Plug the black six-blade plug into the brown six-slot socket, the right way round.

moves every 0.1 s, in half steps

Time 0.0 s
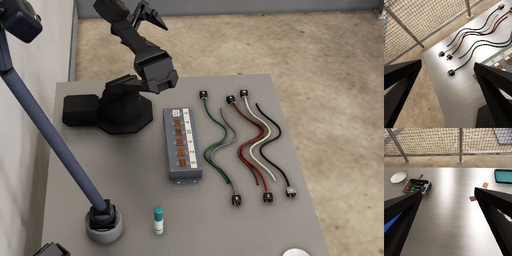C544 R538777373580554525529502404066 L491756615585551488463542417066

R503494499501500498500 L500496500501500498488
L504500497505508498500
L508504493513520495500
L517508484525540490500
L526510475536558482500
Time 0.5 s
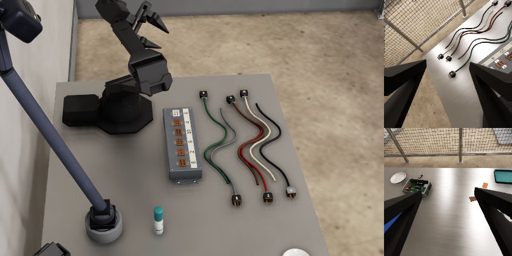C544 R538777373580554525528502404066 L493757613584551482454551427054

L535512464544574474500
L545518453546586469500
L552522443549594464500
L556528434546598460500
L562530428546600456500
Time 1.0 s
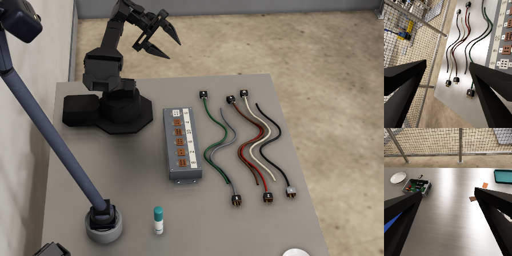C544 R538777373580554525528502404066 L501761604574545450441579484054

L563532420544600455500
L570536410544598450500
L576542399543598448500
L581548388542596445500
L587550380542596440500
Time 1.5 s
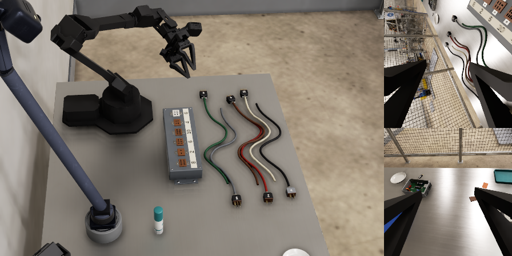C544 R538777373580554525528502404066 L514769587546545423482589541054

L591548373543592434500
L594552366539588428500
L595556359534582425500
L592564356530578425500
L588568356525572425500
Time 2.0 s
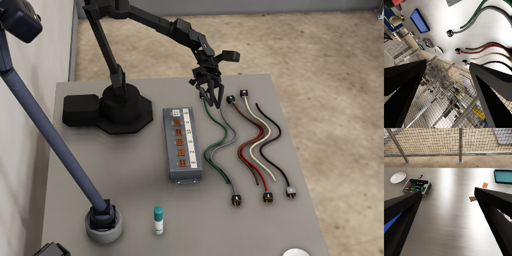C544 R538777373580554525528502404066 L532781562521550416552567553054

L583572356520566427500
L575576354515560427500
L563580353512556430500
L551582358509548435500
L543582370506540441500
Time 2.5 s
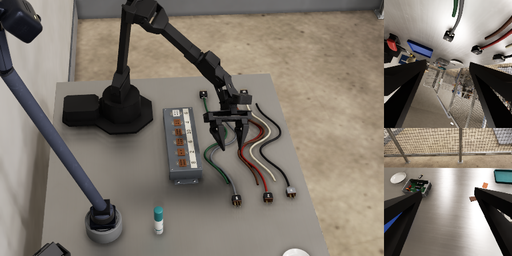C544 R538777373580554525528502404066 L544798536511552415592526528054

L535574386505532449500
L529562403503524457500
L523546425502516468500
L518530444501510476500
L514514462499506484500
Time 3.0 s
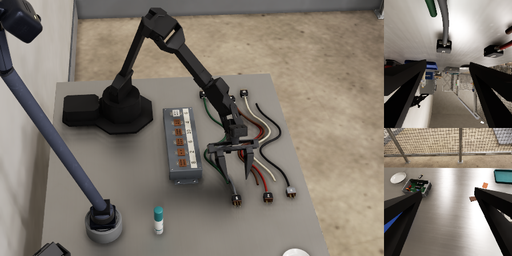C544 R538777373580554525528502404066 L547810520511553416599502514054

hold
hold
hold
L509490491
L507494481494502495500
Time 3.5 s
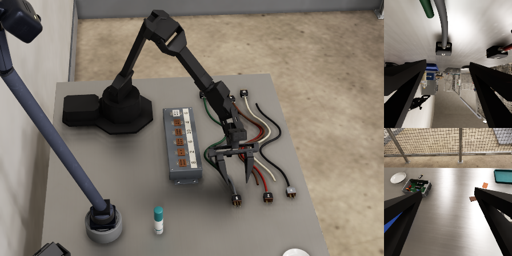C544 R538777373580554525528502404066 L548812519511552415599501513054

L506502470489504495500
L505510458487506496500
L503516453484508497500
L507518454
L508516461
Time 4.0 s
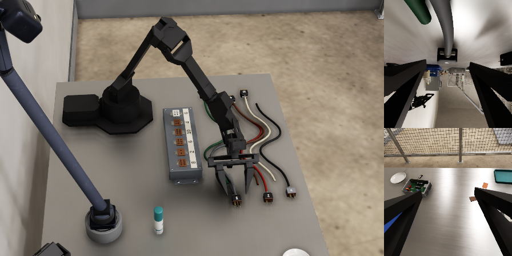C544 R538777373580554525528502404066 L548817512508547412600500509054

L509510469495500497500
L509502478
hold
L510490489
L509488491
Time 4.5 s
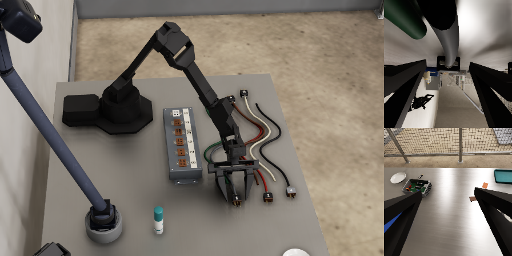C544 R538777373580554525528502404066 L548819510508546412600501509054

hold
L508488493497500496460
L508486493497500496460
L508486493497500496460
L508486493497500496460
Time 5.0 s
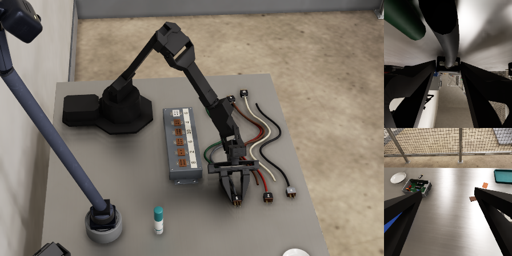C544 R538777373580554525528502404066 L548819510508546412600501509026

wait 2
L507482495498500495500
L504464497502504487500
L499442502508508479500
L490418511523518462500
L481396520534526448500
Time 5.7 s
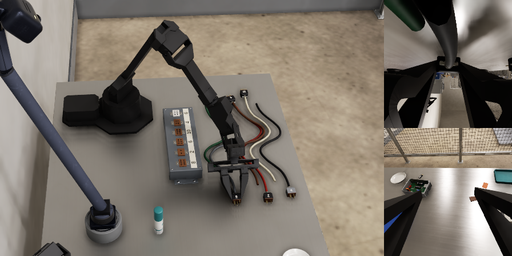C544 R538777373580554525528502404066 L547818511507550414600495505025

L467390535547536436500
L457398552556540431500
L443412572561542430500
L434424586563544430500
L424436601563548435500
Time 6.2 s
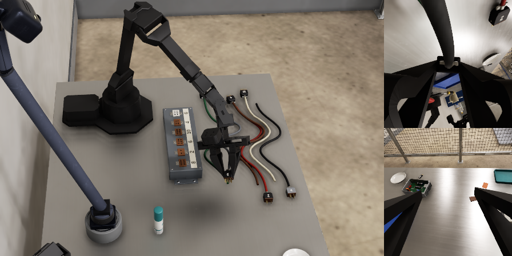C544 R538777373580554525528502404066 L538805521512576436588462471025

L416446608565550438500
L410454621568552442500
L405462627569552445500
L403470631573554446500
L408478631575554450500
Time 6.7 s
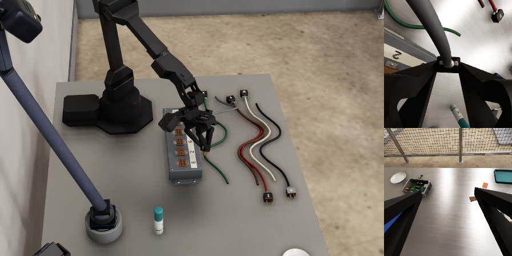C544 R538777373580554525528502404066 L520801545526592471555461426025

L419488616574554454500
L434498599568550460500
L453508575562544468500
L469516554553536477500
L483518534542526487500
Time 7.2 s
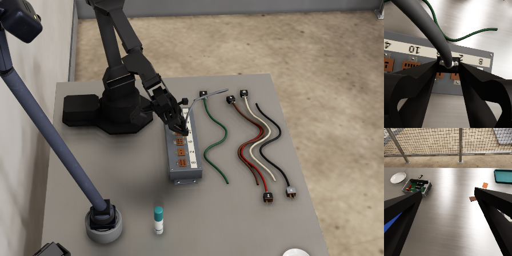C544 R538777373580554525528502404066 L508802564544590503521493402025

L490518520530516492500
hold
L497510507
hold
L498502504503502499500
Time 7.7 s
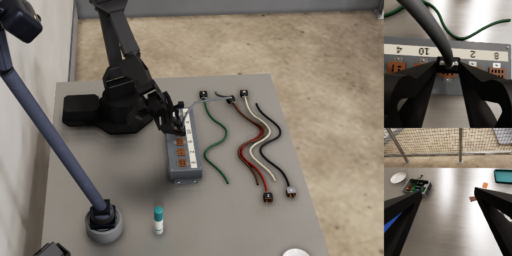C544 R538777373580554525528502404066 L507804566547588511514505401025

L499502502
hold
L498508499501502498500
L495514497502502496500
L494516495503504495500
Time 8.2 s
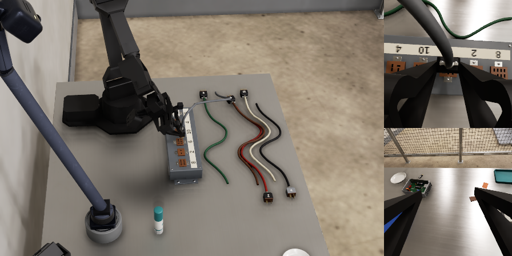C544 R538777373580554525528502404066 L506806566548587511513505401025

L494516495
L495514496
L498510499501502498500
hold
L500504500
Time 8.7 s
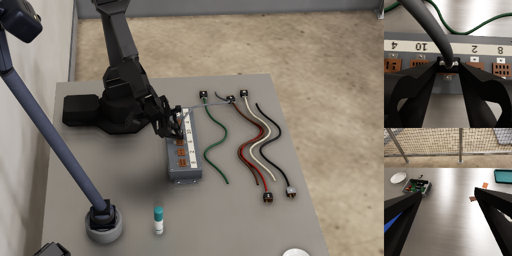C544 R538777373580554525528502404066 L505808565550586511512506401025

hold
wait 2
L500506500
L500510500501500498500
L500512500
L501512498
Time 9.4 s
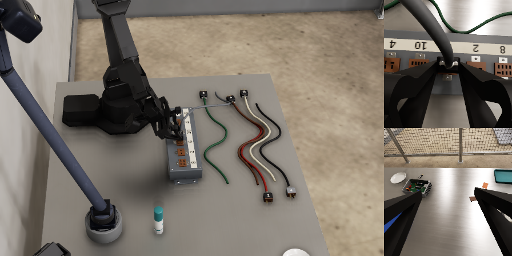C544 R538777373580554525528503404066 L505809565550586512513506401025

L501510498
L500510500
L499512502
L498512504
L499510502502500501500
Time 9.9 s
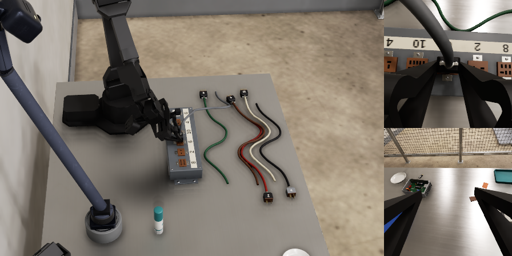C544 R538777373580554525528503404066 L506810565550586511513506401025

hold
hold
hold
L498510504
L497516505
L495520506503498504500
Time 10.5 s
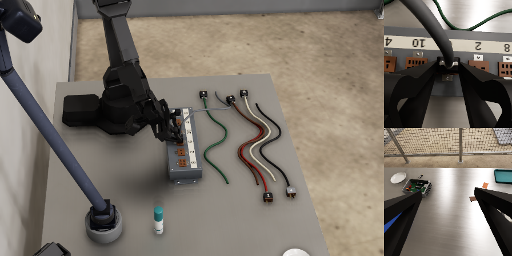C544 R538777373580554525528503404066 L506811565550586511513505401025

L491526509
L488530510504498506500
L486532511505498509500
L486532511
L487526509
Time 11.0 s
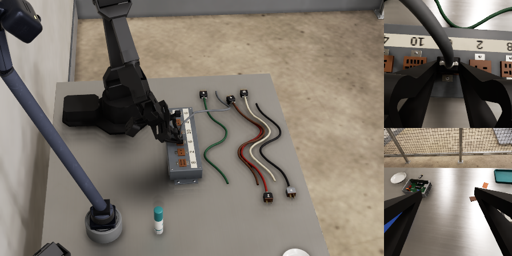C544 R538777373580554525528503404066 L506812566550586511513505401025

L494512504503498504500
L502498496500500500500
L507492495499502497500
L511488492498502495500
L511486492
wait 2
L508490493497502496540
L504490495497500496540
L502478492495500497536
L500460491
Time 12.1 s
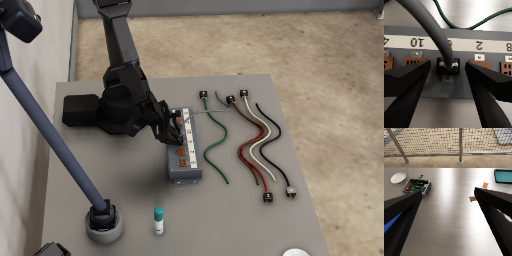C544 R538777373580554525528503404066 L506812566551586511513505401048

L496436489
L493416488492500498500
L488398488
L484386488492500498500
L481378489
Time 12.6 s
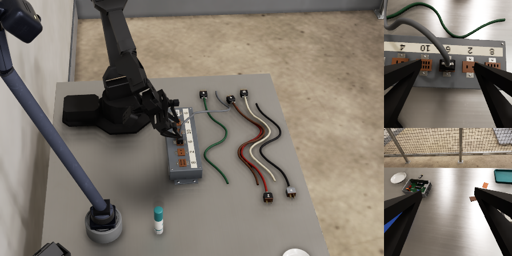C544 R538777373580554525528503404066 L503800565550586511513505401066

L480378490494502499500
L481390493
L485410495
L491436496
hold
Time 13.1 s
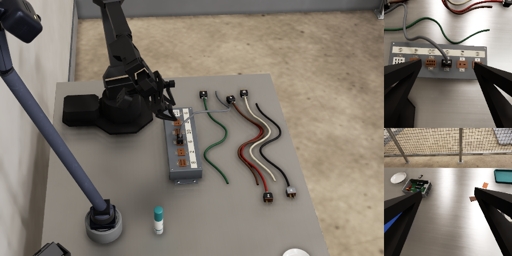C544 R538777373580554525528503404066 L500783565549587511512505401066

hold
hold
hold
hold
hold
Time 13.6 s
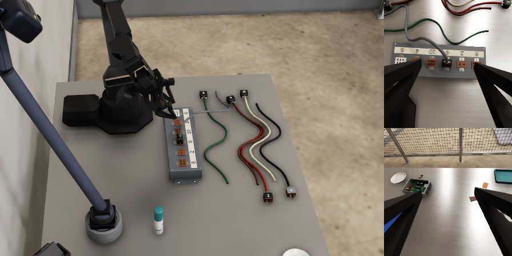C544 R538777373580554525528503404066 L500782565549587511512505401066

hold
hold
hold
hold
hold
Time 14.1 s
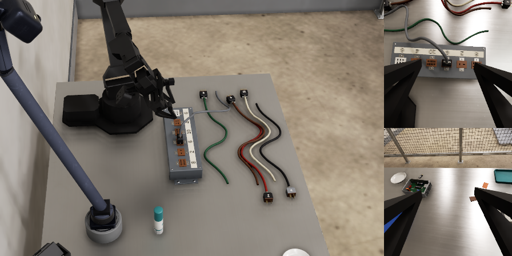C544 R538777373580554525528503404066 L500782565549587511512505401066

done
